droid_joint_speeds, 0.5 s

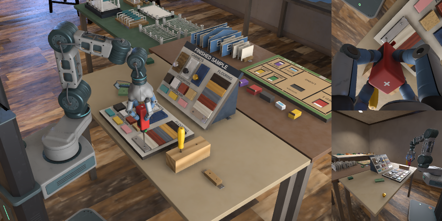R joints -27 82 -8 120 0 66 -43, 371 -159 215, 2 -2 -100, 98 -21 2, 35, tips 0 -27 156, 27 0 156, 0 27 157, -27 0 156. Torso joints 575. Base. Camera -487 -1103 1137, 59 56 -58, 68 -73 -1

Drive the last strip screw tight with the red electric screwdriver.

[0.01, -0.01, -0.03, -0.05, 0.00, 0.08, 0.00, 0.87, 0.000, 0.000, 0.000, 0.000, 0.000, 0.000, 0.000, 0.000, 0.000, 0.000, 0.000, 0.000, 0.000, 0.000, 0.000, 0.000]
